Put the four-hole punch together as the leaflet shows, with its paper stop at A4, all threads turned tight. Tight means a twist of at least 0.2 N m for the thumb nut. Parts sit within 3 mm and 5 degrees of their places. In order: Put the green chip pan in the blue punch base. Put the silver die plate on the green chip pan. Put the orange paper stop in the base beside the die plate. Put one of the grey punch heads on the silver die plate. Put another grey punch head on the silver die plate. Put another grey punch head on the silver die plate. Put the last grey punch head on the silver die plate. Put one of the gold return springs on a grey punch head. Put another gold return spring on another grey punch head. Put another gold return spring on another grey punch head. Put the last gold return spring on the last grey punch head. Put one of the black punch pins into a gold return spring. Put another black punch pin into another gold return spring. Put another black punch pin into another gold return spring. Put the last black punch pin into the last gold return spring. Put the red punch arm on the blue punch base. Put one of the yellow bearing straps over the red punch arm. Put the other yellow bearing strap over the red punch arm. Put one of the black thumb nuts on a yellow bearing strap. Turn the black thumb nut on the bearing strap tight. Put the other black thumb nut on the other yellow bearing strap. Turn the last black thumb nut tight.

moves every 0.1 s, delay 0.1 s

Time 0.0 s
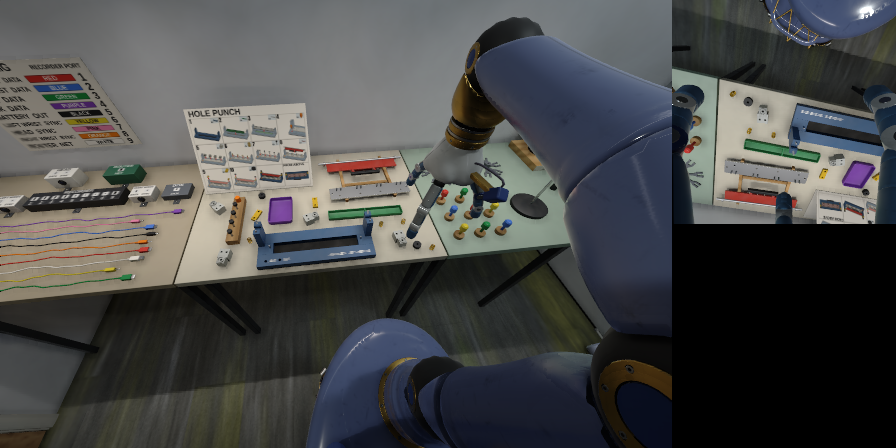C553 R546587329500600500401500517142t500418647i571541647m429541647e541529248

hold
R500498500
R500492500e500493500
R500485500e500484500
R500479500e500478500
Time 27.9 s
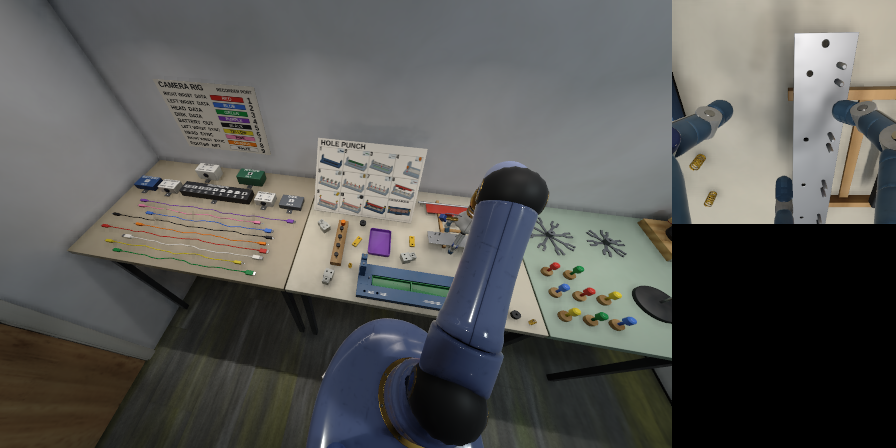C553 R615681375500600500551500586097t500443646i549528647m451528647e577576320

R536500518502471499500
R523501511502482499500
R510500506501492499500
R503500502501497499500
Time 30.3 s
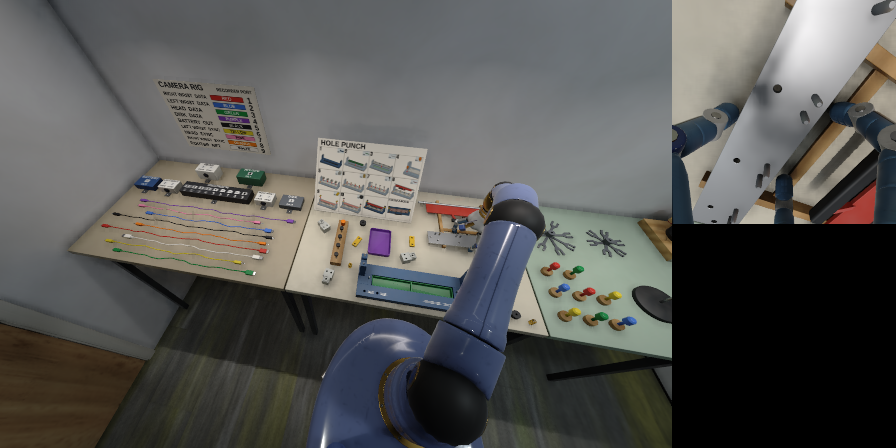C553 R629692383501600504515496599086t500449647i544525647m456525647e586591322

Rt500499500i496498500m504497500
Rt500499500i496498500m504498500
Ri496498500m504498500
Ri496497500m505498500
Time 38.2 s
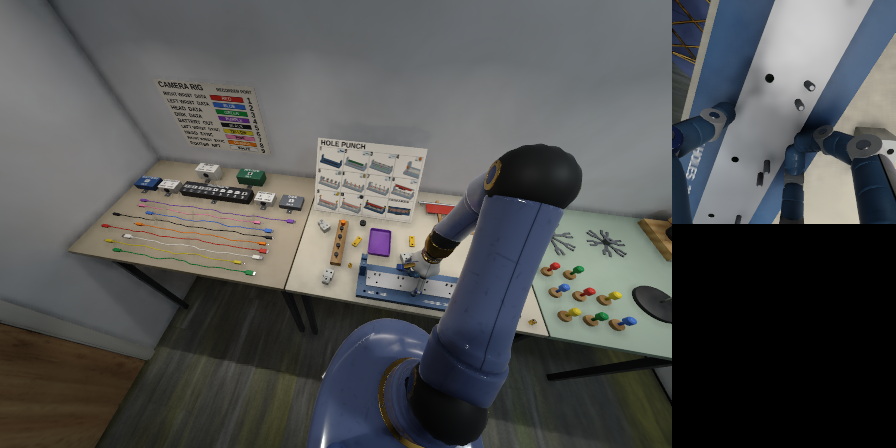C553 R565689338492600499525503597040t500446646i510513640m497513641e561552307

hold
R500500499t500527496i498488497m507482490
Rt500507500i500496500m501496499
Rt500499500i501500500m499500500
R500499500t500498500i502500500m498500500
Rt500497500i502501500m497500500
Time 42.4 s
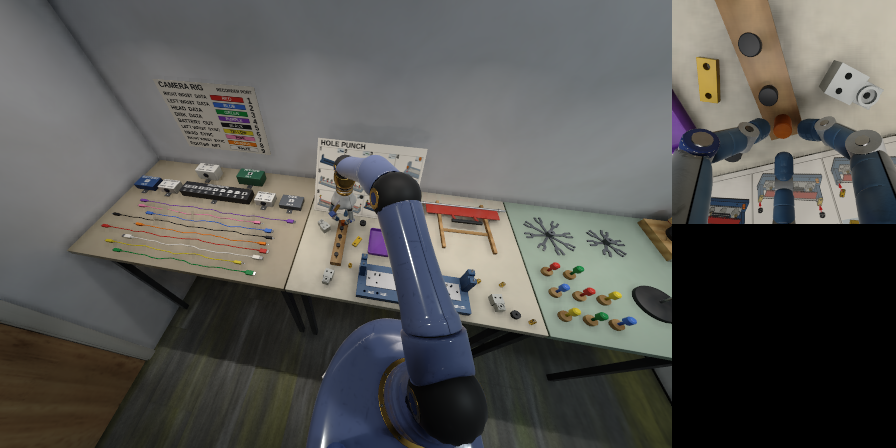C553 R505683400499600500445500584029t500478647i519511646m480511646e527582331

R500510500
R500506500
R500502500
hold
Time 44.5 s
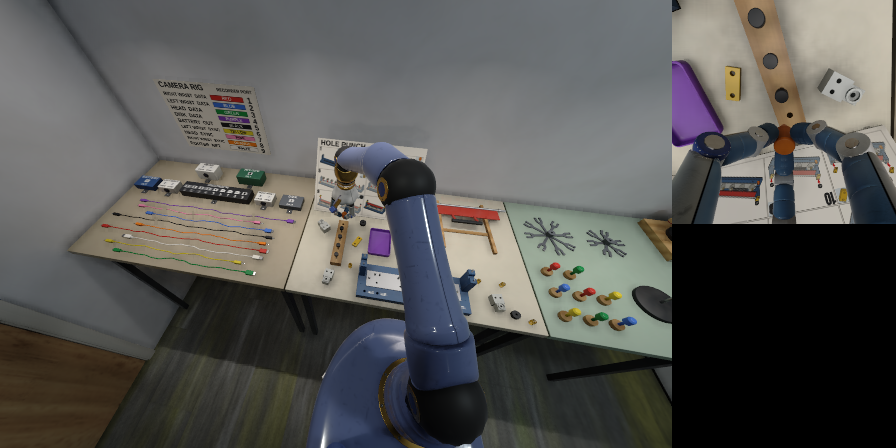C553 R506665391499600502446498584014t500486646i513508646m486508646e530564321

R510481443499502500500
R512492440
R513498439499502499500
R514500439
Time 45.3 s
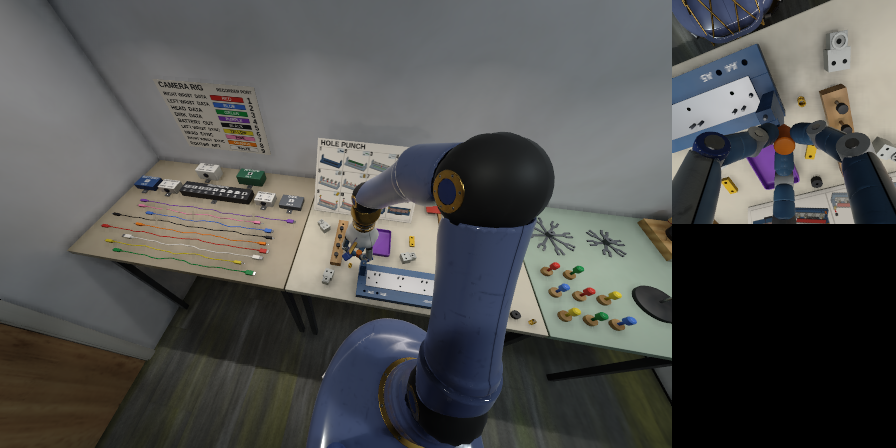C553 R518661341499600502450498587014t500486646i513508646m486508646e536537289

R514525459499501500500
R509533474
R504535487
R502528495499500499500
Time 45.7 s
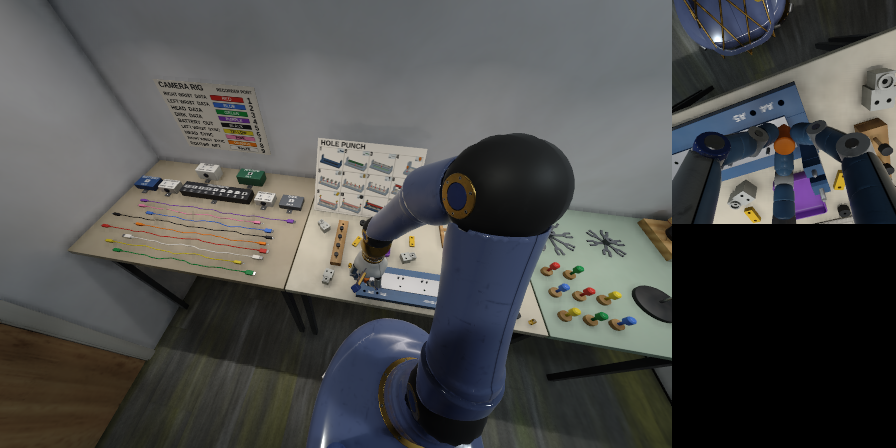C553 R522676328499600501451499587014t500486646i513508646m486508646e536539292

R501517499
R500508500
hold
hold
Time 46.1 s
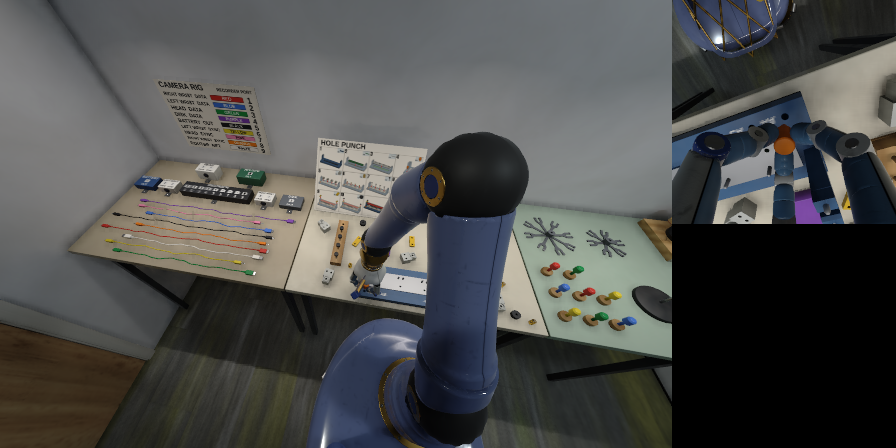C553 R522679328500600501451499587014t500486646i513508646m486508646e534541297

hold
R500502500
R499505500501500501500
R499508500
R500510499
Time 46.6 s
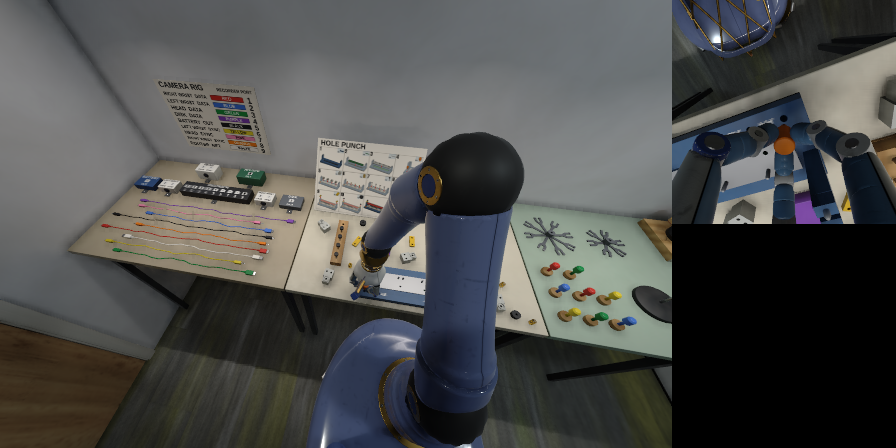C553 R522681328499600502451498587014t500486646i513508646m486508646e534542298

R500509500
R500508500
R500508500t500508497i491493495m512494494
R500508500
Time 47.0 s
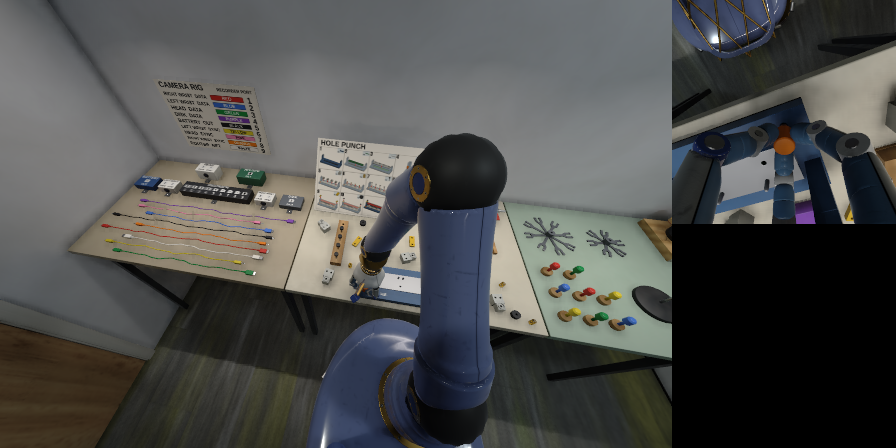C553 R522685328499600502451498587014t500486646i513507646m486508646e532545302

R500506500
R500504500
R500503500
hold
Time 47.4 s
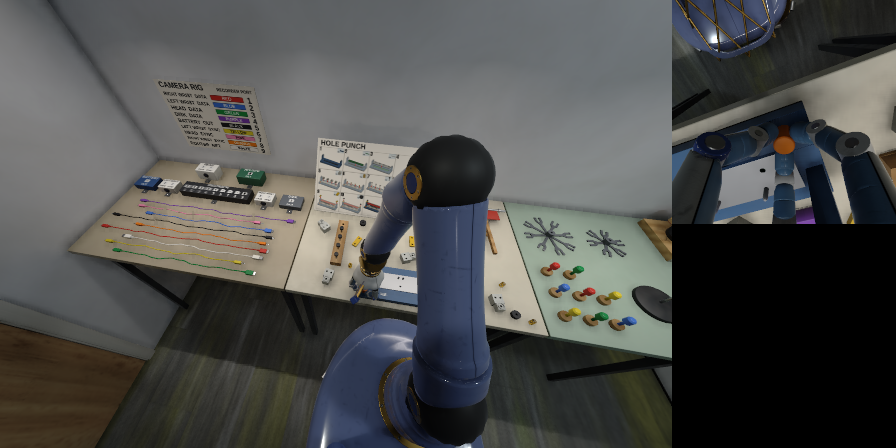C553 R522687328499600502451498587014t500486647i513507646m487508646e532546304

hold
hold
Rt500504498i495497497m505497497
Rt500500499i499500500m501500500
Rt500499500i501500500m499500500
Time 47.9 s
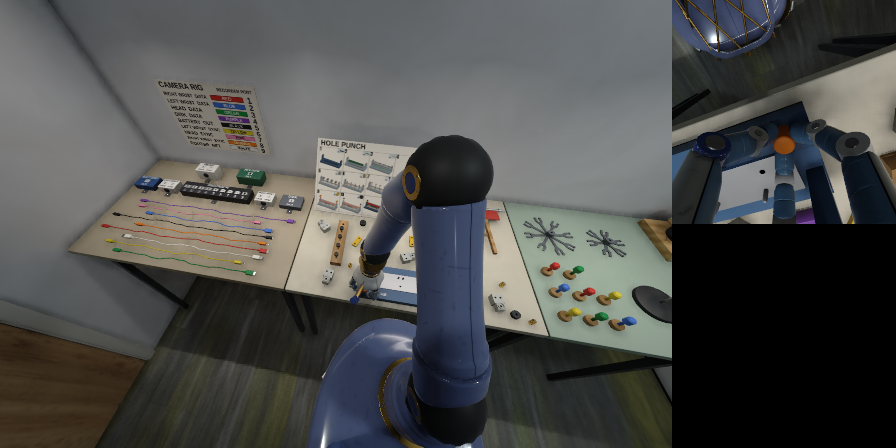C553 R522687328499600502451498587015t500485647i514507646m486509646e531547304

R500499500t500498500i501501500m499501500
R500496500t500498500i502501500m498501500
R500492500t500497500i502501500m498501500
R500490500t500495500i504503500m496502500
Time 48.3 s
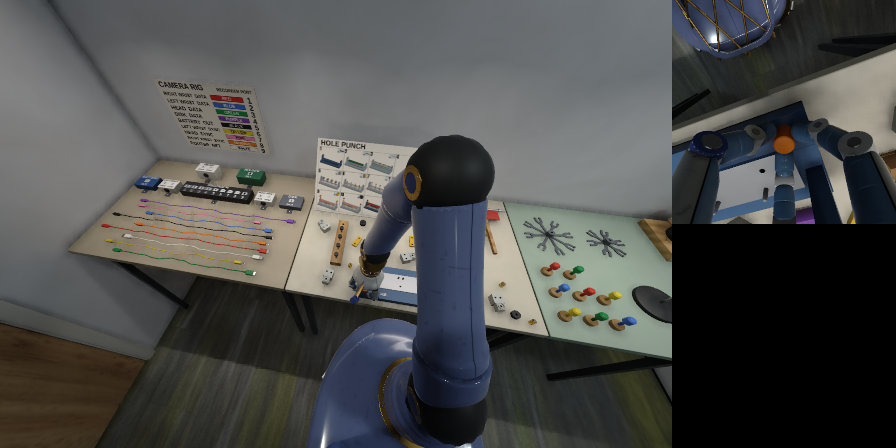C553 R522685328499600502451498587020t500482647i516508646m484510647e532545302

R500491500i503502500m497501500
R500494500m498501500
Ri501501500
hold
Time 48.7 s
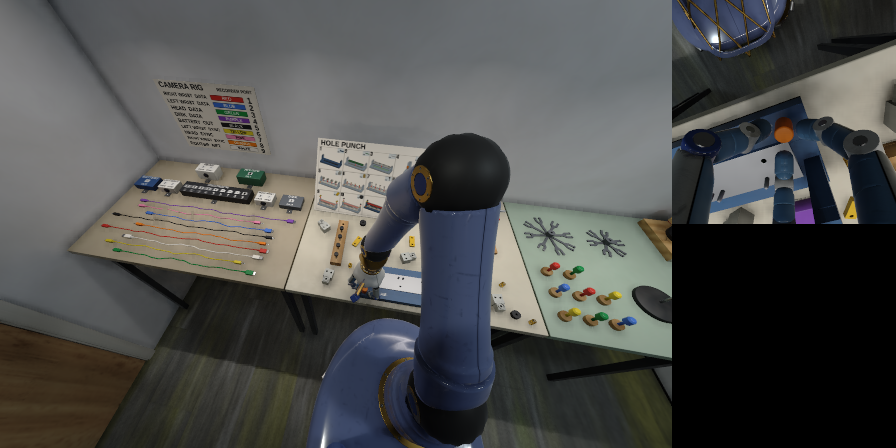C553 R522683328499600502451498587027t500478647i519511646m481511647e533544300

hold
R500492500t500495500i505503500m495503500
R500482500t500489500i510506500m490505500
R500467501500501500500t500487500i512507500m488507500
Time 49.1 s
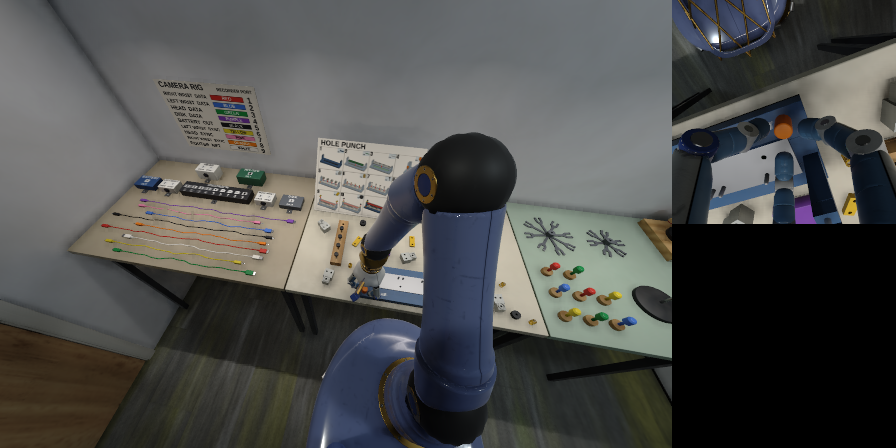C553 R522679328499600502451498587037t500473647i523513646m477513647e534541297

R498457505500504501500
R492462516499513501500t500495500
R485473529499523500500
R477486544499534500500
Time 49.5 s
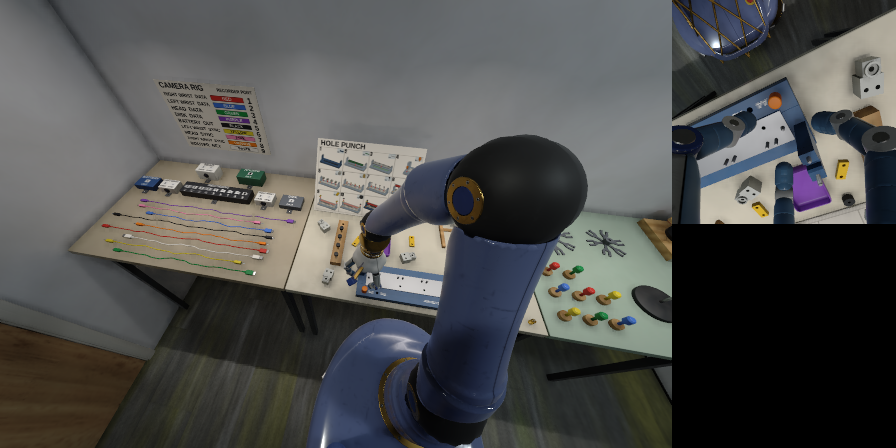C553 R519664335499600502468498595056t500464647i531518646m469518647e535536287

R473495552499541501500
R472500555499544501500
R471500556500545500500
R471502557500545500500
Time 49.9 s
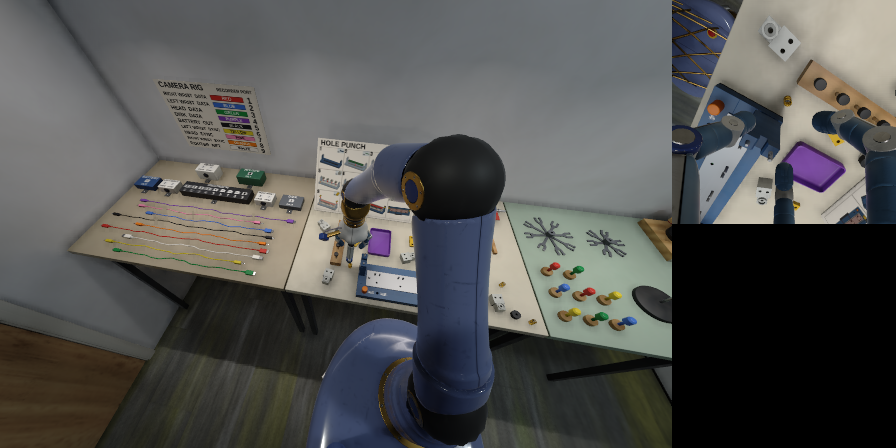C553 R505663361499600500538501592057t500463647i532518646m469518647e526545300

R471506557501545500500
R471515557501545500500
R471523556501545500500
R473530553501542500500
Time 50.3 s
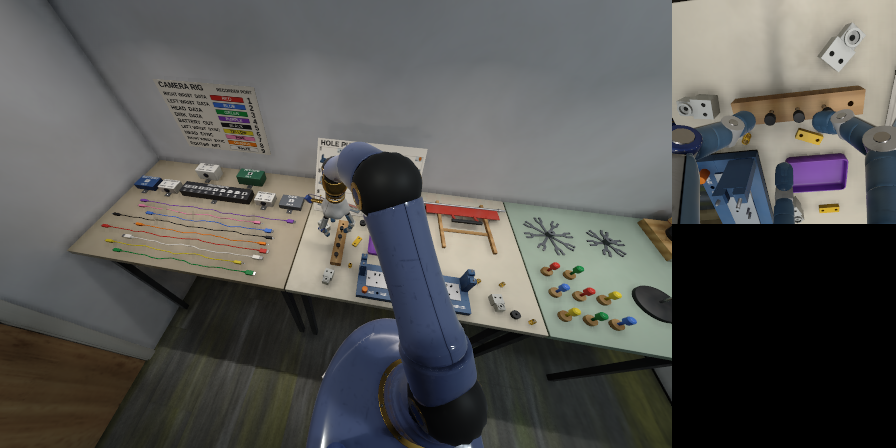C553 R493670384500600499587501549057t500463647i532518646m469518647e513563315

R475532548502538500500
R481526536502529500500
R488517523502518501500
R495508511501509501500
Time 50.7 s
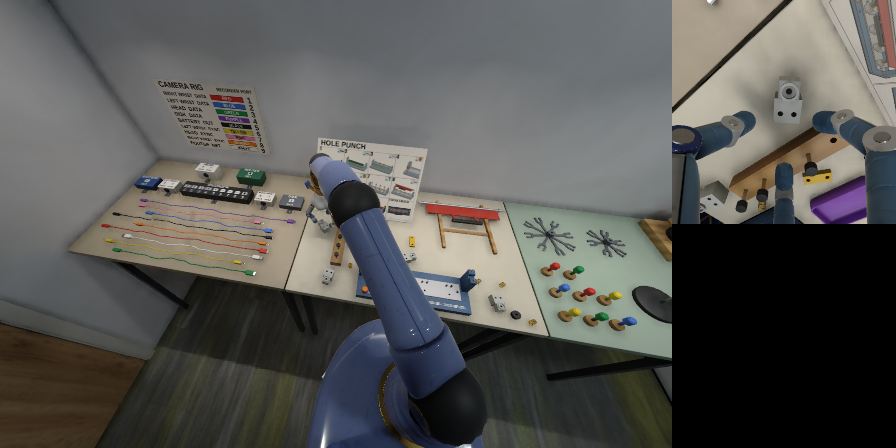C553 R486679397500600499599500516057t500463647i532518646m469518647e507585325

R499503504
hold
R500500500
R500501500
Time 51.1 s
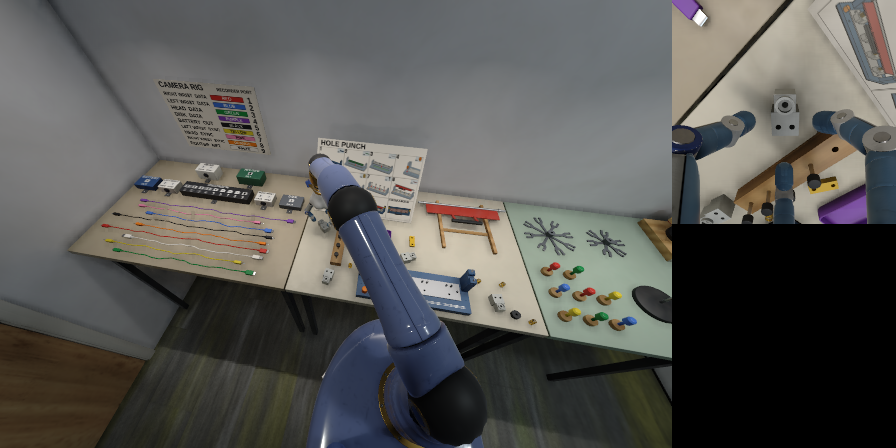C553 R486680398499600499599501513057t500463647i532518646m469518647e507586326

R500505500
R501510500501499500500
R501515500
R501519500
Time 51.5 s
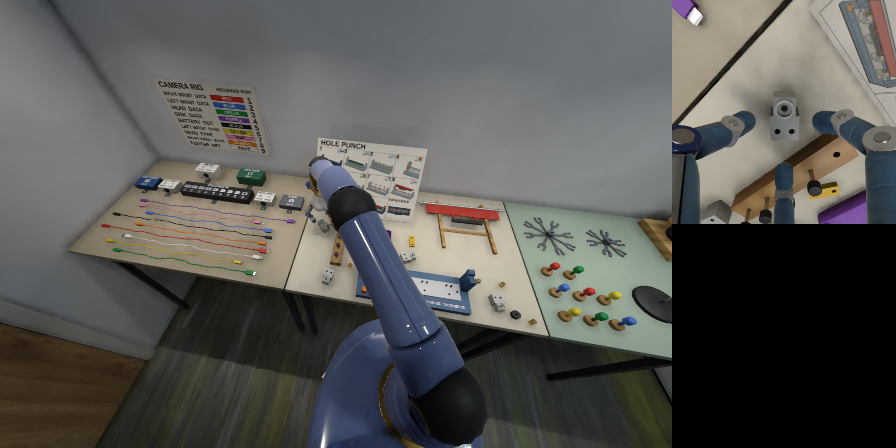C553 R486685398499600500599501514057t500463647i532518646m469518647e507588326

R500518501
R500515501
R500511500
R500507500
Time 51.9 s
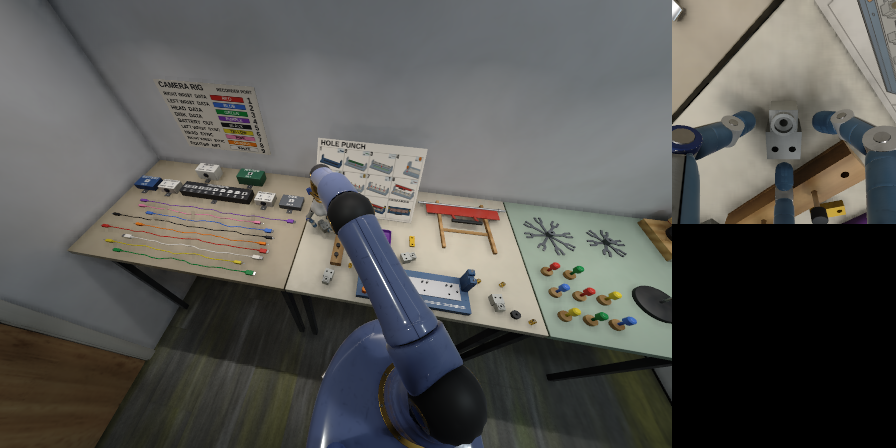C553 R486691398499600500599501514057t500463647i532518646m469518647e506592328

hold
hold
hold
Rt500506500i496498500m504497500
hold
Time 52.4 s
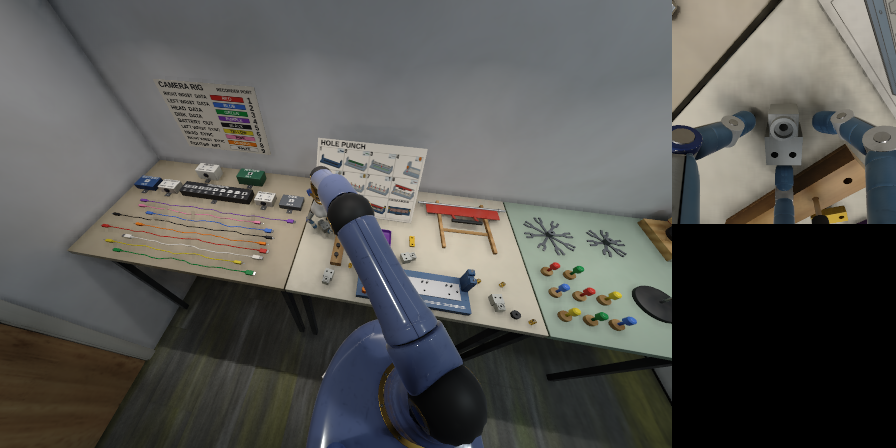C553 R486691398499600500599501514055t500465647i531518646m469518647e506593328

Rt500506500i496498500m504497500
Rt500506500i496498500m504498500
Rt500506500i496498500m504498500
Rt500506500i496498500m504498500
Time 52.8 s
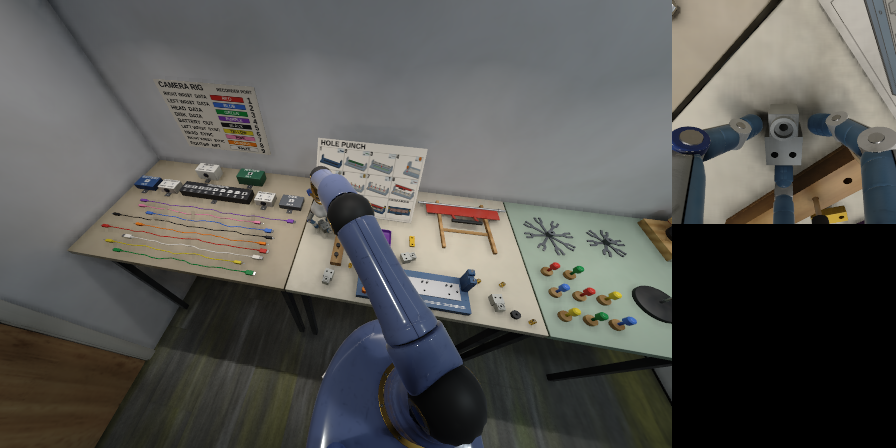C553 R486691398499600500599501514042t500473647i526515646m474515647e506593328

Rt500506500i496497500m501500500
Rt500501500i496497500
Ri496497500
Ri496498500
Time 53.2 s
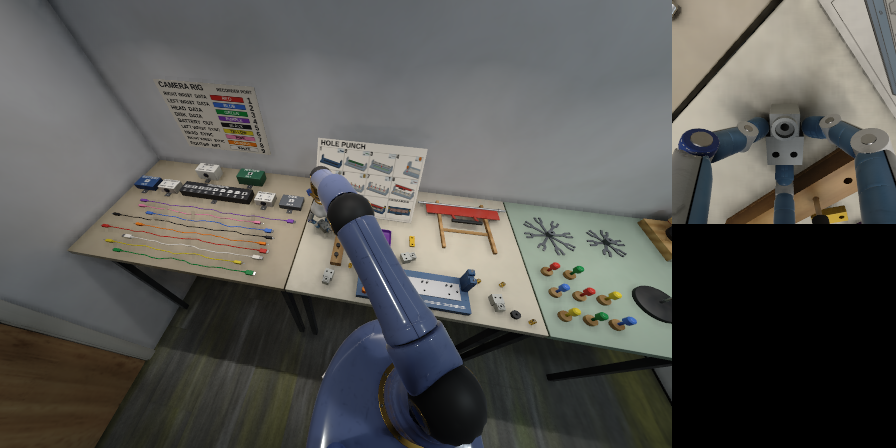C553 R486691398499600500599501514037t500475647i522512647m474515647e506593328

Rt500505499i497499499m504497499
Rt500509497i494497497m508495497
Rt500512496i490494495m512492495
Rt500509496i491495496m510494496
Rt500507497i493496497m508495497
hold
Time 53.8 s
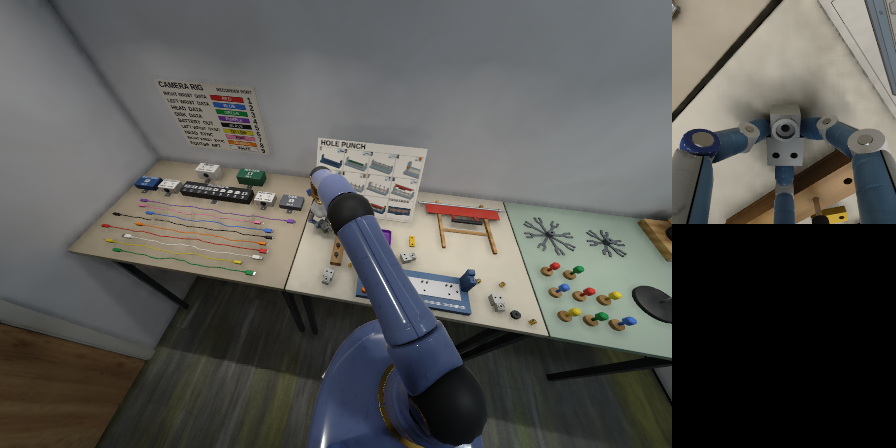C553 R486691398499600500599501514034t500477647i521512646m475515647e506593328

Rm508494497
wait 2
R500492499
R501483498501498500500
R506467493501492500500
R512454486500484500500
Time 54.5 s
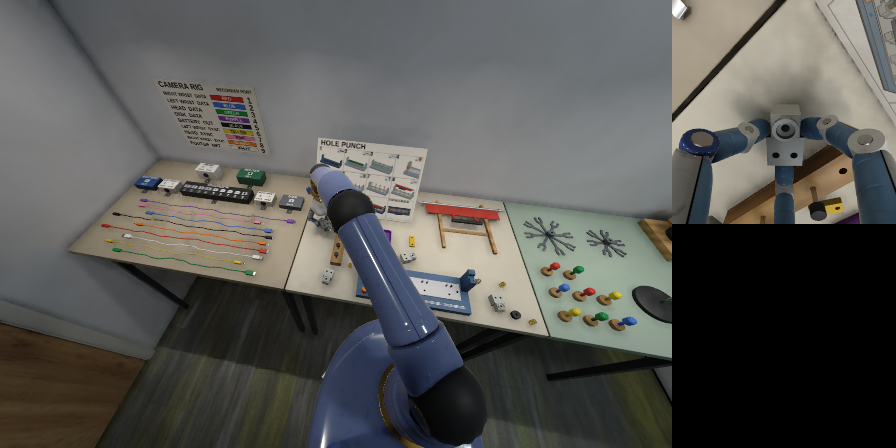C553 R488682396499600501598501522034t500477647i521512646m475515647e507586325

R520447475499474499500t500508497i492496496m510494496
R526448467499465499500t500509497i490495496m512493496
R530458463499459499500
R532472461498457499500
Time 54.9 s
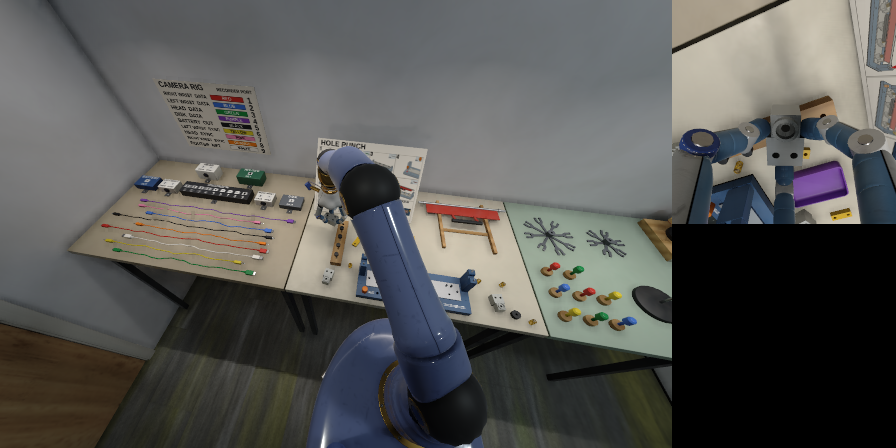C553 R497664385499600502578499562034t500478647i521512646m475515647e515561315

R532486461498457499500m512492495
R532495461498457499500
R532498461498456499500
R532499461498456500500
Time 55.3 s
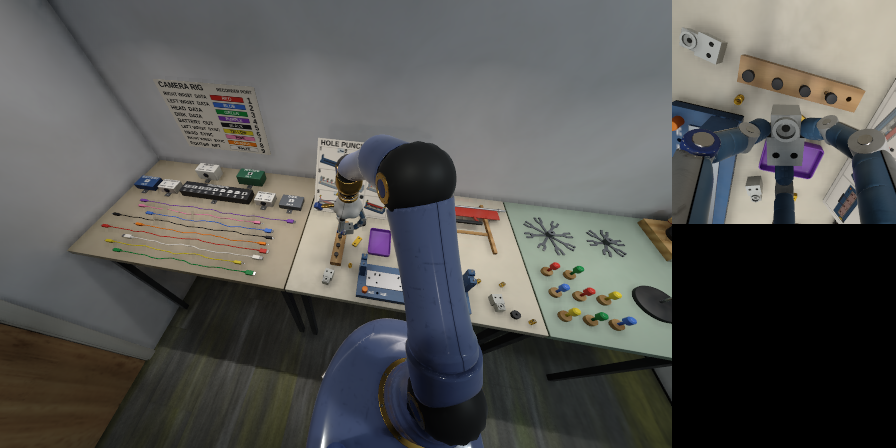C553 R512661366500600501518499598034t500478647i521512646m475515647e527548305

R532500461499456500500
R532500461499456500500
R531500461498456499500
R531502462498458499500
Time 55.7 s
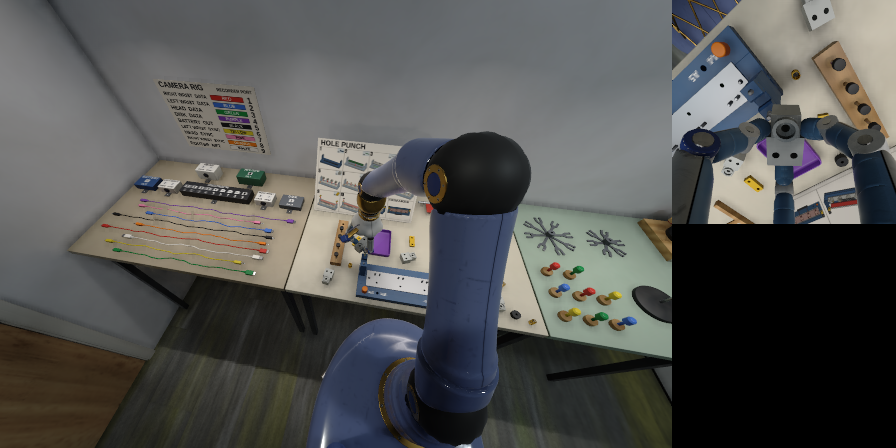C553 R526661350500600500454500589034t500478647i521512646m475515647e538540295

R528510466499463500500
R523519472499469500500
R515529482499479500500
R507534491499490500500
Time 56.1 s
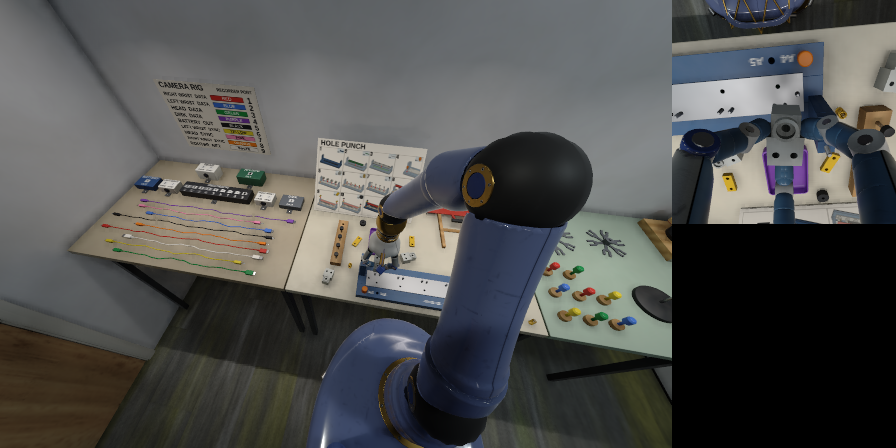C553 R534671340499600500424500565034t500478647i521512646m475515647e544539294

R503528497499496499500
R501517498
R500508499
hold
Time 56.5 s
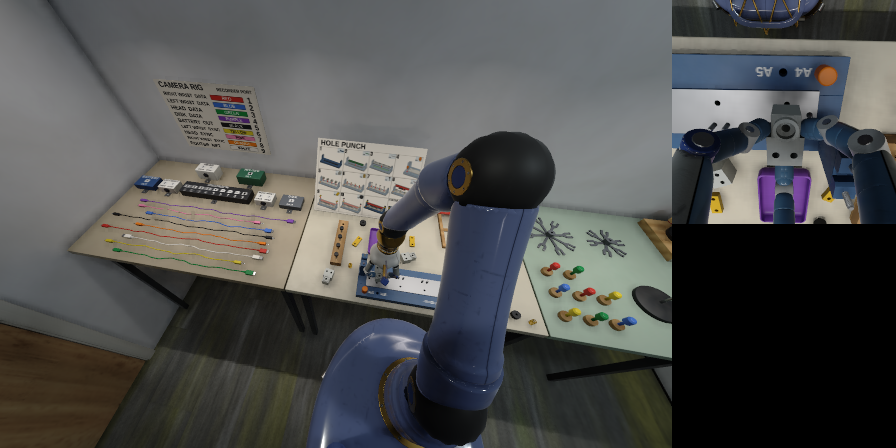C553 R534678339500600499422501563034t500478647i521512646m475515647e543544301

hold
hold
R500500500m513494495
R499501500500500501500
R499503501500499501500
